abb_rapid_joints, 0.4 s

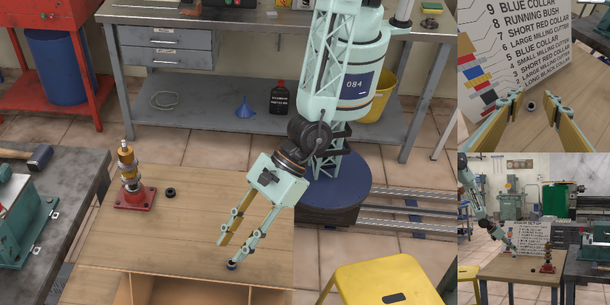R joints 31 54 103 -125 24 -29, 801 -603 88, 32 -59 -74, -88 -48 0, 48. Torso joints 179. Base. Camera 1429 -724 994, -73 13 -68, 17 99 0
MoveAbsJ [31.3,53.8,103.0,-125.2,24.4,-29.1], vmax, fine, tool0;
g_MoveTo 48.1;
Set_torso [178.8];
Set_base [0.0,0.0,0.0];

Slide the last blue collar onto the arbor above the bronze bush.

MoveAbsJ [31.4,54.5,102.9,-126.4,24.7,-27.8], vmax, fine, tool0;
g_MoveTo 47.6;
Set_base [-0.1,-0.1,0.0];
